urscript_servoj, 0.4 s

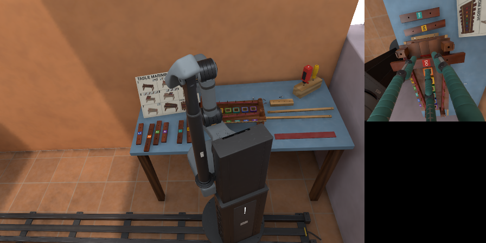R joints -6 9 -6 132 -17 66 57, 424 4 231, -2 1 -100, 98 19 -2, 51. Torso joints 745. Base. Camera -670 317 1329, 68 -11 -73, -32 -94 -15
servoj([-0.1026, 0.1657, -0.1104, 2.2959, -0.3051, 1.1440, 1.0003])
rq_move(154)
set_torso([0.745])
set_base([0.000, 0.000, 0.0000])

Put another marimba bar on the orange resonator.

servoj([-0.2115, 0.0041, -0.0412, 2.1685, -0.3345, 1.2479, 0.7686])
rq_move(163)
